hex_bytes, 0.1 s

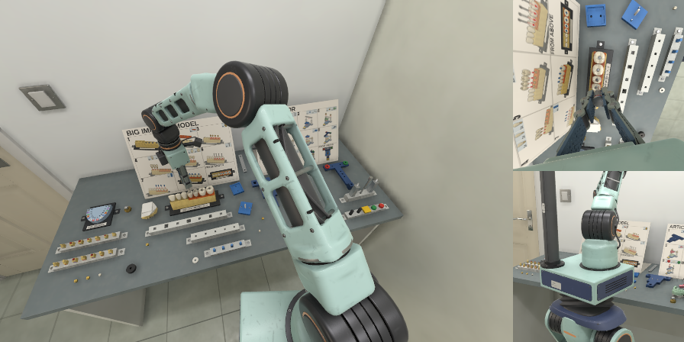R -265 592 480, 0 100 -1, 60 -1 -80, 16. Base. Camera 741, 0 74 67, 100 0 0

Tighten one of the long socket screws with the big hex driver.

7FD7F480780C7FC69FFF4800800800
